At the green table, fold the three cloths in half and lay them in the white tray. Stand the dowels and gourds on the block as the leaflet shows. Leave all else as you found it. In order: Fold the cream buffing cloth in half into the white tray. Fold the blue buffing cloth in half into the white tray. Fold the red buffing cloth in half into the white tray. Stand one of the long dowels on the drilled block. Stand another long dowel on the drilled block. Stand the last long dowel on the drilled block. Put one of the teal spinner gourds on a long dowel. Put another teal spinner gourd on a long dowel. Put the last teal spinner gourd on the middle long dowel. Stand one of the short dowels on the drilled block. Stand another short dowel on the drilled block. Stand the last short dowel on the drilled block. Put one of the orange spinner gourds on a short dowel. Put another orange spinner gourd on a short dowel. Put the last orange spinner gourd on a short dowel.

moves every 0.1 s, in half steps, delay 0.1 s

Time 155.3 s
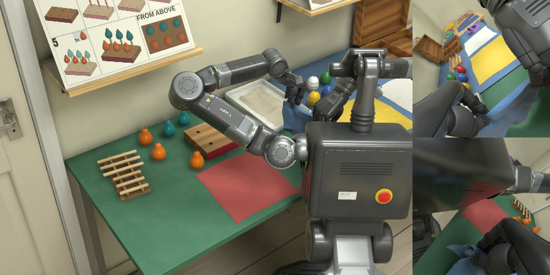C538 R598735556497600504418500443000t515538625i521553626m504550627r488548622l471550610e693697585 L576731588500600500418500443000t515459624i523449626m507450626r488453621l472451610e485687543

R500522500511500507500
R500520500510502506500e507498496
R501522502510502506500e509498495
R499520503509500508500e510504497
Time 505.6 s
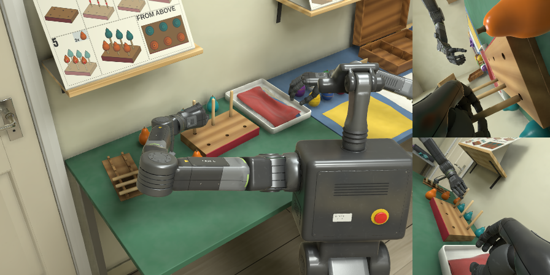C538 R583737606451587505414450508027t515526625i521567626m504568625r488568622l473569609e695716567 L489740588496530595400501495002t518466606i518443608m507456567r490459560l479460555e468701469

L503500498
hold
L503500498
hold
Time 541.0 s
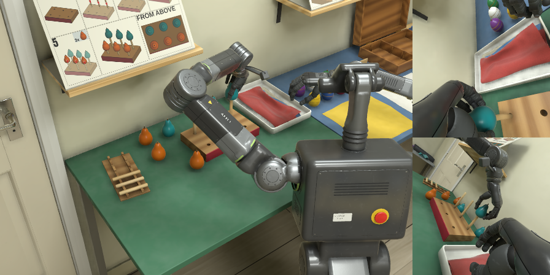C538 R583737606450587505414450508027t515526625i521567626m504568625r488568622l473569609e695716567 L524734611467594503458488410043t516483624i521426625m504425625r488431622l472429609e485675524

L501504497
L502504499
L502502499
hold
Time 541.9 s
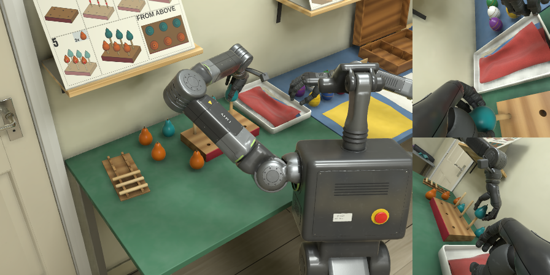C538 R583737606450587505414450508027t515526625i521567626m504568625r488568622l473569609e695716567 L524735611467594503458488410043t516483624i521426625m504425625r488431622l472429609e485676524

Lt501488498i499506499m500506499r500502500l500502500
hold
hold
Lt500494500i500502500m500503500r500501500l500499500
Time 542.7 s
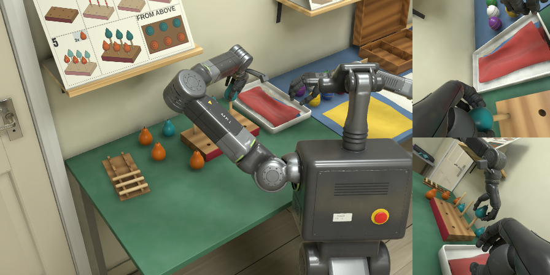C538 R583738606450587504414450508027t515526625i521567626m504568625r488568622l473569609e695716567 L524736611467594502458488410043t516484624i521428625m504424625r487430622l472429609e485676525

L502494499t500503500i500497500m500497500r500497500l500496500
Lt500508500i500490500m500492500r500488500l500487500
Lt500510500i500487500m500489500r500486500l501485500
Lm500491500r500487500
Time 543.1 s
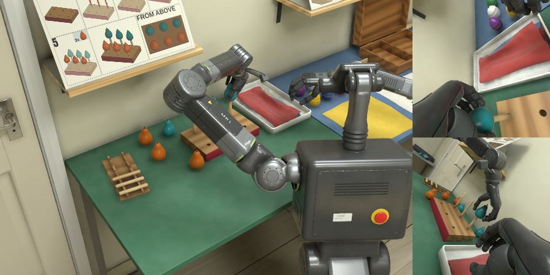C538 R583737606450587505414450508027t515526625i521567626m504568625r488568622l473569609e695716567 L524735611467594503458488410054t516488624i521421625m504418625r487422622l472420610e485676525

Li500494500r500492499
Lt499502500l500498500
Ll500498499
Lr500499500
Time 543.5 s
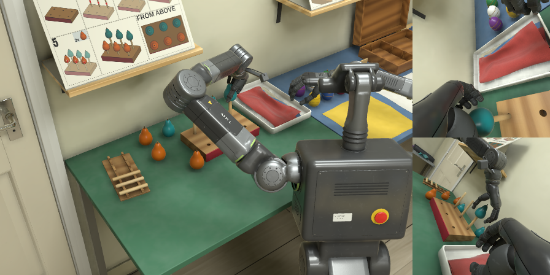C538 R583737606450587505414450508027t515526625i521567626m504568625r488568622l473569609e695716567 L524735611467594503458488410068t515495624i521412625m504411625r487412621l473410609e485676525

hold
hold
L504482495t500497500i500501500m500501500r500501500l499497499
L508466493t500493500i500504500m500502500
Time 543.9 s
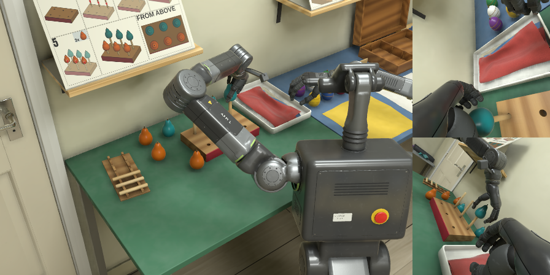C538 R583737606450587505414450508027t515526625i521567626m504568625r488568622l473569609e695716567 L524735611467594502458488410068t515495624i521412625m504411625r487411621l473413610e485676525

L514450492t500498500i500501500m500501500
L516442488503502501500t500501500i500499500
L519436485505502501500
L520440479505502501500
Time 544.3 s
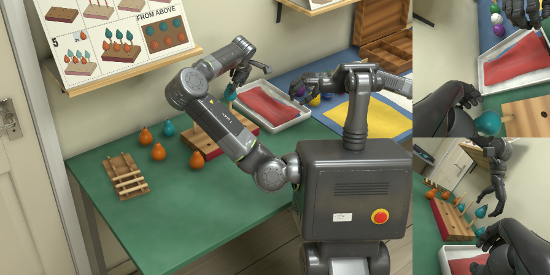C538 R583737606450587505414450508027t515526625i521567626m504568625r488568622l473569609e695716567 L527725610467594504457489410065t515493624i521413625m504413625r487412621l473413610e486673523

L521446472508504502500
L515458461509506504500
L496476454509506504500
L476492447506506503500
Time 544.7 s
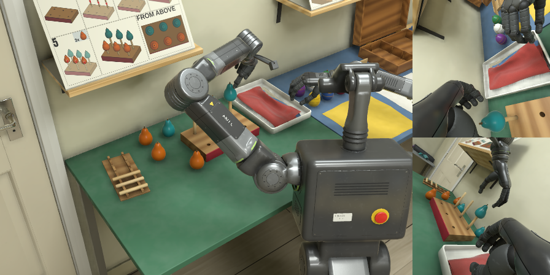C538 R583737606450587504414450508027t515526625i521567626m504568625r488568622l473569609e695716567 L530716604465593511454493411066t515493624i521413625m504413625r487412621l473413610e486670517

L462500446504504502500
L458502448503504501500
L455502450503504501500
L456502452504504502500
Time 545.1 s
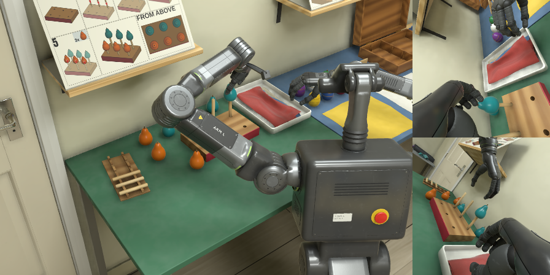C538 R583737606450587505414450508027t515526625i521567626m504568625r488568622l473569609e695716567 L522716593465592515451496413066t515494624i521413625m504413625r487412621l473413610e478677507

L454502453
L454502453504502502500
L452502454
L453502455503502501500
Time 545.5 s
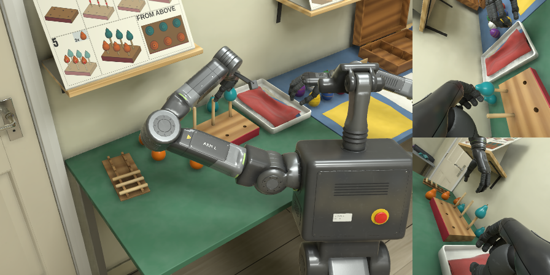C538 R583737606450587505414450508027t515526625i521567626m504568625r488568622l473569609e695716567 L512717584464591519450498414066t515494624i521413625m504413625r487412621l473413610e469690498

L453504458502502503500
L453504458502504503500
L451504459504504502500
L448506461504504502500
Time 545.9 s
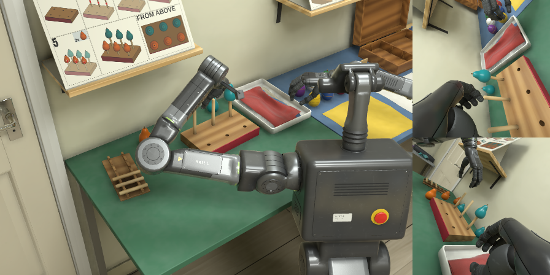C538 R583737606450587505414450508027t515526625i521567626m504568625r488568622l473569609e695716567 L502718576464591522448500415066t515494624i521412625m504413625r487412621l473413610e463708494

L446512466
L445516472502502503500e504590511
L443520477502502503500e508584507
L442524480502502503500
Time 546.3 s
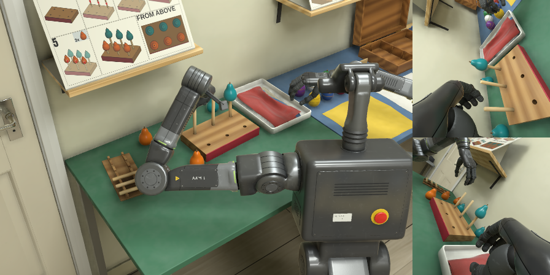C538 R583737606451587505414450508027t515526625i521567626m504568625r488568622l473569609e695716567 L490721570464590525446502416066t515494624i521412625m504413625r487412621l473413610e462730496

L444526486502500503500
L444526491502500503500
L444530495502502503500
L446532499504502502500e512542481
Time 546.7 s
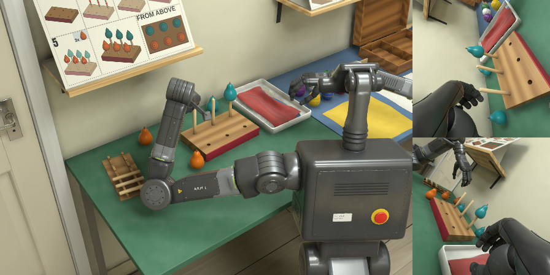C538 R583737606450587505414450508027t515526625i521567626m504568625r488568622l473569609e695716567 L478727567462588528445502417066t515494624i521412625m504413625r487412621l473413610e465746497

L450534506504502502500e510534478
L454536513504502502500e512530484
L464536525502504503500e510524494
R502498496 L502496496500500500500
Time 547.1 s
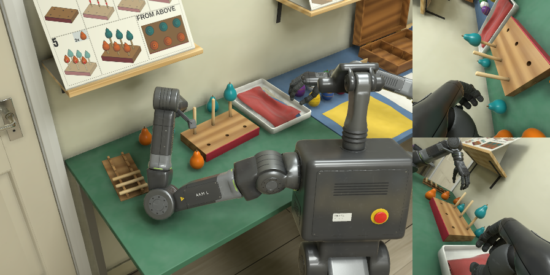C538 R583737607450587505414450508027t515526625i521567626m504568625r488568622l473569609e695716567 L469732569461587530443503418066t515494624i521412625m504413625r487412621l473413610e467753494

hold
hold
hold
hold
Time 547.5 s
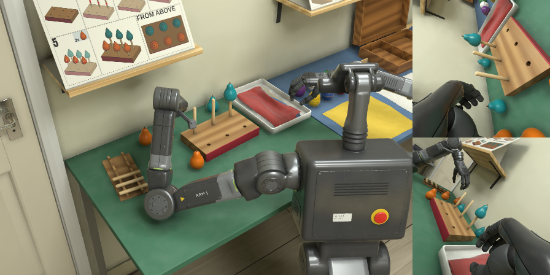C538 R583737606451587504414450508027t515526625i521567626m504568625r488568622l473569609e695716567 L469732569461587530443503418066t515494624i521412625m504413625r487412621l473413610e467753494

hold
Le497492488
Le493482472
Le491474464
Le492474463
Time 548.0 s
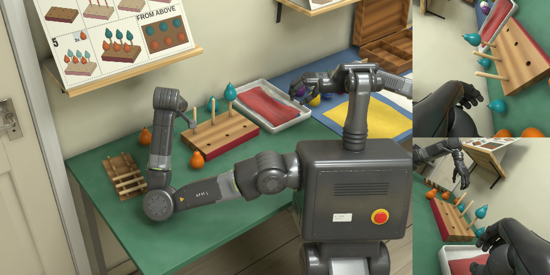C538 R583737606450587505414450508027t515526625i521567626m504568625r488568622l473569609e695716567 L469732568461587530443503418066t515494624i521412625m504413625r487412621l473413610e467751491

Le494474466
Le495474468
Le496478472
R502498499 Le496476472
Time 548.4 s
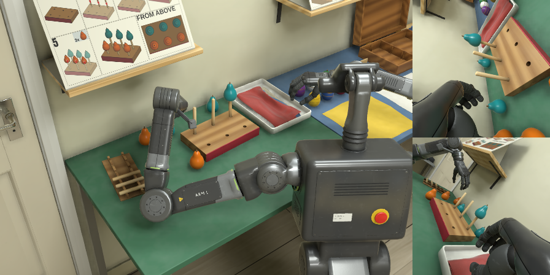C538 R583737606450587505414450508027t515526625i521567626m504568625r488568622l473569609e695716567 L469732569461587530443503418066t515494624i521412625m504413625r487412621l473413610e466746484

Le497474474
Le498476476
Le499478478
Le499476478
